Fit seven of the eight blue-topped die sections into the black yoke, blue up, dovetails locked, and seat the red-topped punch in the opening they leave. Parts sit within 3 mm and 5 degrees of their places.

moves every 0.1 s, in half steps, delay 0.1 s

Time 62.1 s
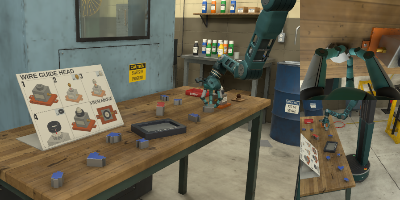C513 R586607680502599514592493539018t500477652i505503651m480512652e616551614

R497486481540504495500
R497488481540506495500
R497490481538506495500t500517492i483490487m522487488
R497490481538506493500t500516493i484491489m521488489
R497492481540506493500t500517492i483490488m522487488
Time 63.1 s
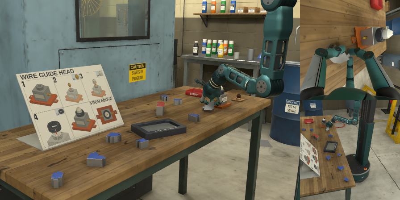C513 R585600673517565574592462513018t500477652i505503651m480512652e624561575

R493504481536506490500t500519491i481489485m525485485
R493506482534504492500t500517492i484491488m522487487
R495508485530502493500t500519491i481489486m525485485
R494508487528502493500t500521490i479488483m527484483
R496510489524504492500t500522489i477487482m529483482
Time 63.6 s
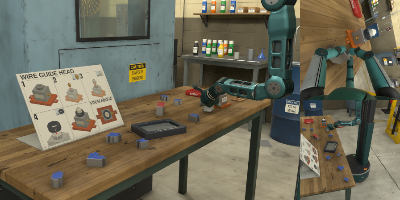C513 R584600668524537590589454495018t500478652i505503651m480512652e631560569

R496510491521504494500i478488482
R497512493519502495500i478488482m529483481
R497512495517502495500i478488482m528483482
R499510496513502496500
R500510498509502497500
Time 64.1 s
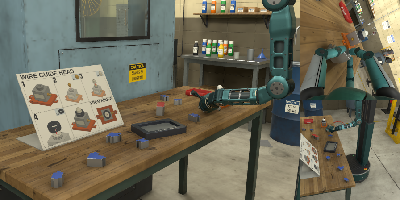C513 R583600665527516595586451484017t500478651i504503651m480512652e632560570

R502508502505502497500
R502508502504502499500i478488483m529483481
hold
hold
hold
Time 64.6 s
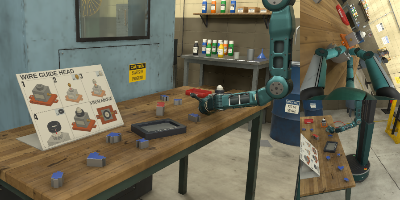C513 R582601664527510596585451481017t500478651i504503651m480512652e631560571

R502504502t500512495i489494492m516491492
R500502500500500500500t500499500i499500500m501500500
Ri501500500m499500500
Rt500499500i501501500m499501500
Rt500499500i502501500m499501500
Rt500498500i502501500m499501500
